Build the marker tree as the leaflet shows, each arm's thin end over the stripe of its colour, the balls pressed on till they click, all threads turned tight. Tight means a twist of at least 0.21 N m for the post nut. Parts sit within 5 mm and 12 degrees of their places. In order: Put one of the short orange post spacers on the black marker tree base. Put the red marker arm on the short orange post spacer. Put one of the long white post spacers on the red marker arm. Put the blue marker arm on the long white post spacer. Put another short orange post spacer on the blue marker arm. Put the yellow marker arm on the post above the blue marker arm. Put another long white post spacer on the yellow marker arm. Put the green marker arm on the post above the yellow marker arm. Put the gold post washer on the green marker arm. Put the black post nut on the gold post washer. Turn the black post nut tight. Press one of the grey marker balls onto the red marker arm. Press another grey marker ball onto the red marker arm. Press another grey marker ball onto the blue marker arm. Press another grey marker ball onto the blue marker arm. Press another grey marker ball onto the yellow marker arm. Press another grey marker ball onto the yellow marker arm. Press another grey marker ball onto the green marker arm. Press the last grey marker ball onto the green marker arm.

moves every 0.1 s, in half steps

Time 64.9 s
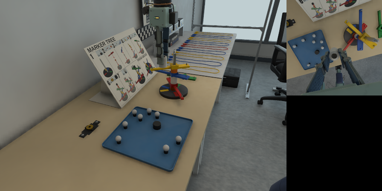C531 R516563430500600499550501587031e544465351

R550442598500508498500
R548446596500510500500e519526564
R547452591502508502500
R539466578502506500500
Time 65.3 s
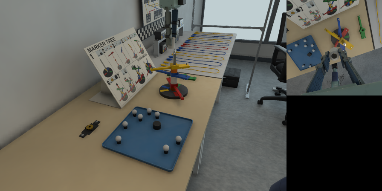C531 R526552450500600499555501584031e549470365

R532480562500506500500
R521504544
R513522529502502500500
R504528511502502500500
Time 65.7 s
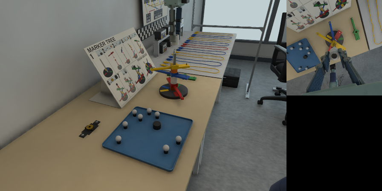C531 R531553459500600499557501582031e552476375

R500522502
R500512500
hold
hold
R500510500
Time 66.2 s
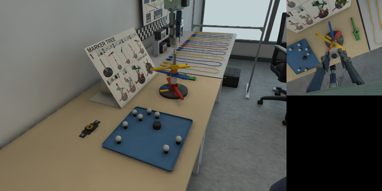C531 R531556459500600499557501582031e552476375

R500520500
R500530500
R500532500
R500538500502500500500
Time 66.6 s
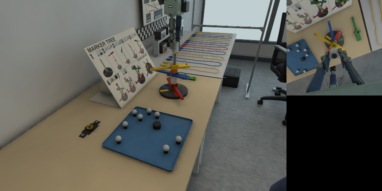C531 R531561459500600499557501582031e551478375

R500544500
R500552500e486520502
R500558500
R500544500
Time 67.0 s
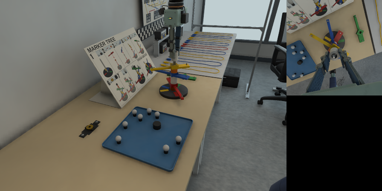C531 R531571459500600499557501582031e548481376

R500526500500500500513
R500512500
hold
hold
